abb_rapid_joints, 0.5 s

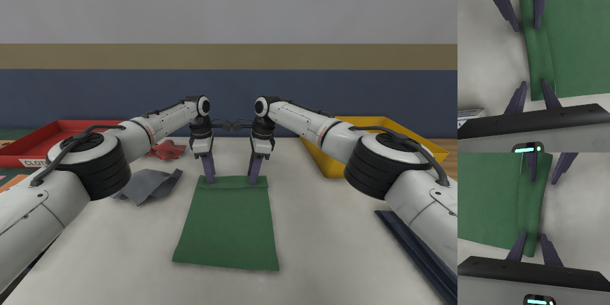R joints 89 3 -91 31 98 -89 -61, 612 -84 17, -8 11 -99, 100 -2 -8, 38. L joints 89 -3 -94 23 101 -89 -65, 617 64 17, -7 -11 -99, -100 1 7, 38. Torso joints 285. Base. Head 0 36. Camera 157 0 451, 81 0 -58, 0 -100 0
T_ROB_R: MoveAbsJ [88.6,3.0,-91.1,31.3,98.1,-89.3,-60.6], vmax, fine, tool0;
T_ROB_R: g_MoveTo 38.0;
T_ROB_L: MoveAbsJ [89.1,-3.0,-93.9,22.7,101.0,-88.8,-64.6], vmax, fine, tool0;
T_ROB_L: g_MoveTo 38.1;
Set_torso [285.2];
Set_base [0.0,0.0,0.0];
Set_head [0.1,35.6];

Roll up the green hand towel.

T_ROB_R: MoveAbsJ [88.3,-0.2,-90.8,24.6,98.6,-90.9,-63.0], vmax, fine, tool0;
T_ROB_R: g_MoveTo 13.8;
T_ROB_L: MoveAbsJ [88.4,-12.2,-94.3,3.7,101.3,-92.1,-75.8], vmax, fine, tool0;
T_ROB_L: g_MoveTo 13.4;
Set_torso [282.0];
Set_base [0.1,0.0,0.0];
Set_head [0.0,35.6];
